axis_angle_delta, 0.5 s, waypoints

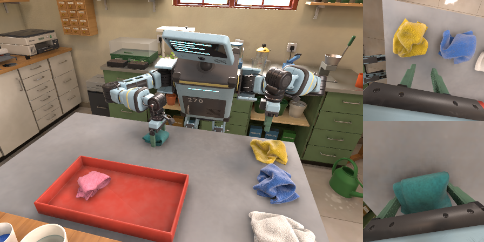R 437 -188 812, 0 0 -100, 99 -14 0, 108. L 482 311 994, -1 1 -100, 100 -7 -1, 40. Base. Camera 1348 124 1476, -85 -18 -50, -22 98 2

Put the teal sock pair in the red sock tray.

right position: 0.1 0.0 -0.2; rotation: 0.02 -1.00 0.00 0.5; gripper: 8.5
left position: 0.0 0.0 0.0
base: 0.0 0.0 0.0
